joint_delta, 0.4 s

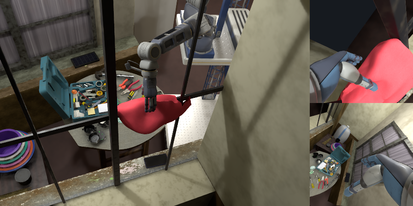R joints -41 -6 1 67 -24 90 36, 502 54 1093, 0 0 -100, 100 0 0, 81, tips 13 -10 103, 18 89 104, 3 90 105, -11 90 102. L joints 72 52 46 46 116 -72 -114, 562 735 782, 8 -3 -100, 17 -98 4, 79, tips 13 6 105, 17 -85 106, 3 -86 105, -10 -86 102. Torso joints 773. Camera 642 1551 1801, -9 -62 -78, -100 6 7

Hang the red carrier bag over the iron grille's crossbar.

L505491504501504494494501t500500500i500499500m500499500r500500500
